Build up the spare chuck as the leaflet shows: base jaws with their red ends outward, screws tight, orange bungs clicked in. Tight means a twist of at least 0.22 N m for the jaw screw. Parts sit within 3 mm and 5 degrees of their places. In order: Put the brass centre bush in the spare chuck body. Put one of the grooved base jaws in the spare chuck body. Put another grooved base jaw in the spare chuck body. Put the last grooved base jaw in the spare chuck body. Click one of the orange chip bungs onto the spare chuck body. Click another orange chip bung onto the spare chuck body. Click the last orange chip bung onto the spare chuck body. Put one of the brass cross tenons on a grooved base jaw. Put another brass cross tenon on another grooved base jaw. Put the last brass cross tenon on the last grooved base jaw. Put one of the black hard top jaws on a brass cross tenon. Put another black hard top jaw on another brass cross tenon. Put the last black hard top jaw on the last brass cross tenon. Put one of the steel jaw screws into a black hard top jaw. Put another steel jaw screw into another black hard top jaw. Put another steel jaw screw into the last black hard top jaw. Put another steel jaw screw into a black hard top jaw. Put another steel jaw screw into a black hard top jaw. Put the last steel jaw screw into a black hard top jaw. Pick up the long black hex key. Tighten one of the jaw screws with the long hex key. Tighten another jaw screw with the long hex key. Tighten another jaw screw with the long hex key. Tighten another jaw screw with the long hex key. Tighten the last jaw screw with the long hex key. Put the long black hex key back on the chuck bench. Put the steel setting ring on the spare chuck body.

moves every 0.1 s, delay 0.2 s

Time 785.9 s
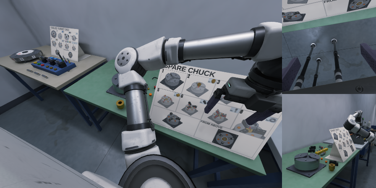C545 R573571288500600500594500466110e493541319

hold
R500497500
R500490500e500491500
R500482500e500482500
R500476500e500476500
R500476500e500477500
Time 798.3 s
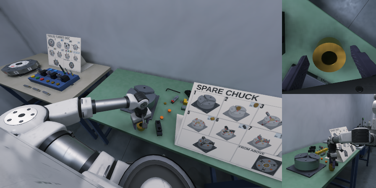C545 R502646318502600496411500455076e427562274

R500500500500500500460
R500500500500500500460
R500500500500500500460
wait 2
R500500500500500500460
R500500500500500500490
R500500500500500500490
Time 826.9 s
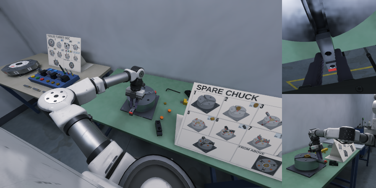C545 R489629342488594467594500466022e437563292

R508499521
R508499522
R509499522
R508499520
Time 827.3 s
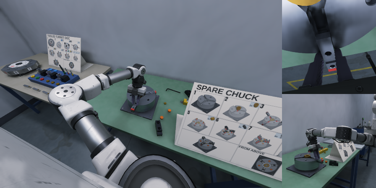C545 R492628349488594467594500466022e442562298

R506499517
R503499511
R502499506
hold
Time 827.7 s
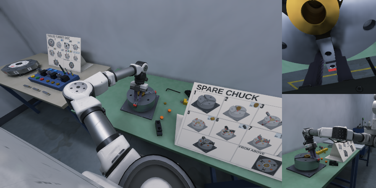C545 R495628357488594467594500466022e447564304

hold
R500499500
hold
R500500500500500500515
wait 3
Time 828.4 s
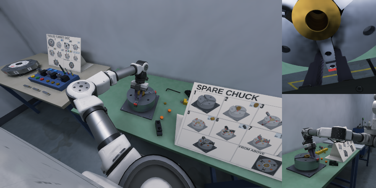C545 R495628359488594467594500466022e448564305

hold
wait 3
R500493500
R500485500500500500525
R500480500
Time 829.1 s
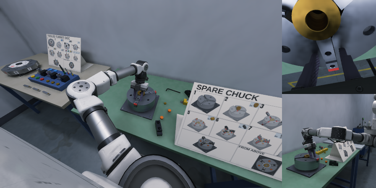C545 R495628359488594467594500466037e448564305

R500481500
R500487500
hold
hold
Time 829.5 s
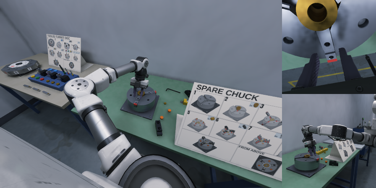C545 R495622359488594467594500466038e449561305

hold
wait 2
B503501500
B512503500
B525506500
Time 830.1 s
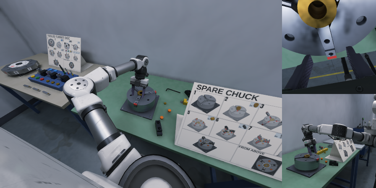C545 R495620359488594467594500466062e449560304

B538509500
B549512500
B557514500
B562515500
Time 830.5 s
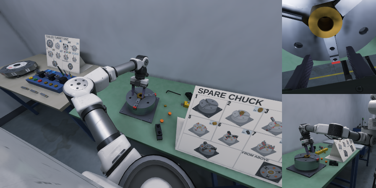C545 R495620359488594468594500466062e449560305

B564516501
B563516501
B560515500
B553513500
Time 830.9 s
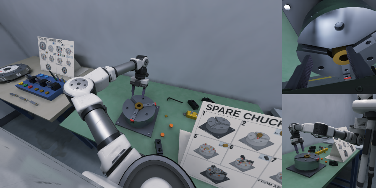C545 R495620359488594467594500466062e449560304

B544511500
B533508500
B520505500
hold
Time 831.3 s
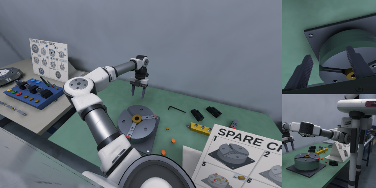C545 R495620359488594467594500466062e449560304

hold
hold
hold
hold
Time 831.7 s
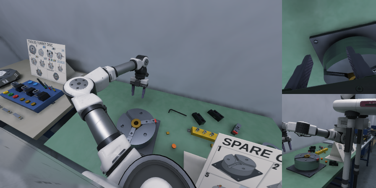C545 R495620359488594467594500466062e449560304

hold
hold
R510501497503501499500
R523504493507503497500
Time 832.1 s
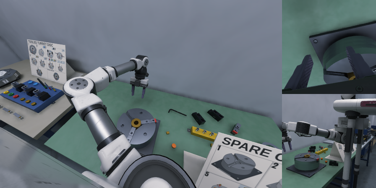C545 R495620359488594467594500466062e449560304

R540506488511504496500
R553507483514506494500
R561509481515507493500
R564509480514507493500
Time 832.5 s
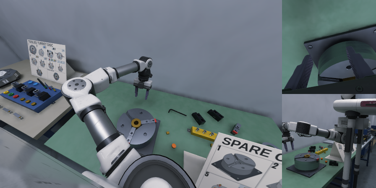C545 R504622356490597476593501463062e448560304

R565509480512506493500
R565509481511506493500
R565509481510507494500
R565508480509507494500
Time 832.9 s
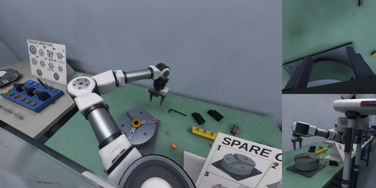C545 R530625348497600497589501454062e451561307

R565508479508507494500
R565508480507506494500
R565508480506506495500
R565508480506506496500
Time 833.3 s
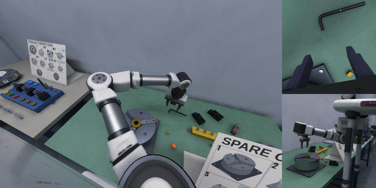C545 R557629340506599510584501446062e464562317

R565507480505507496500
R564506480504507496500
R564506480503506497500
R565506480503506497500
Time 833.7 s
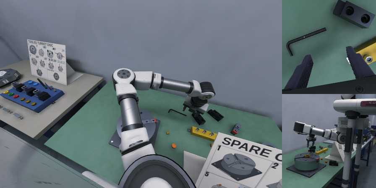C545 R584632332513598517579501439062e486563326

R565505480502506497500
R564504480502507498500
R565503480502507498500
R565503480501507498500
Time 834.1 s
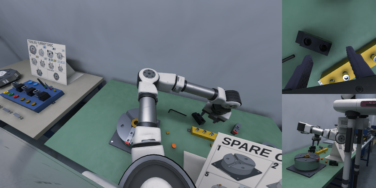C545 R611635324518596519573500432062e511565329

R563503481501506499500
R560501482500506499500
R547500485500505499500
R532500490500503499500
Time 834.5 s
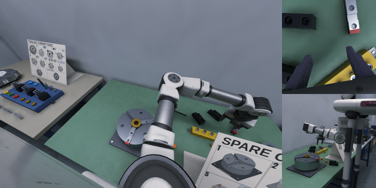C545 R637636316521596519567500425062e537568325

R516500496
R506499500500501500500
hold
hold
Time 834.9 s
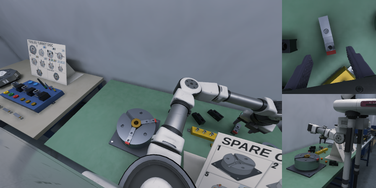C545 R652636311522596518563500422062e550570319

R503504503500500499480
R508508507
R515514512500499500500
R519517515
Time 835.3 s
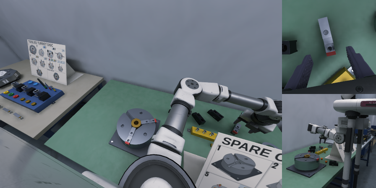C545 R653636312523596518562500422062e550571319

R517519514
R513518511
R507516506
R503514503
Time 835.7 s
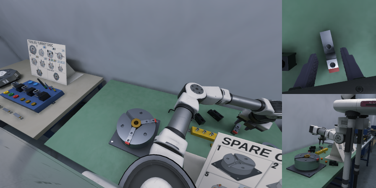C545 R659643317522596518563500422042e556576317

R501511501
R500507500
R500503500
hold
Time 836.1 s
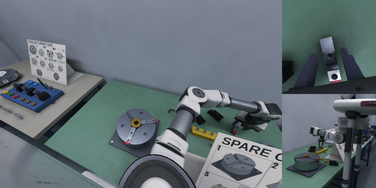C545 R661649319522596518563500422042e558579315

R500500500
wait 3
R500500500500500500460
R500500500500500500460
R500500500500500500460
hold
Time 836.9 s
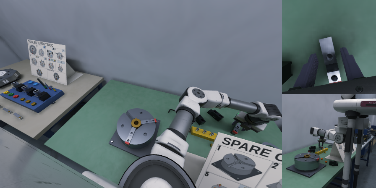C545 R661650319523596518563500422042e558579316

R500500500500500500474
hold
hold
hold
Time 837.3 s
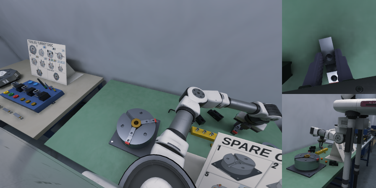C545 R661650319523596518563500422022e558579316

R500497500
R500491500
R500478500
R498466500500499500500
R492459501501494500500
R482460503500488500500
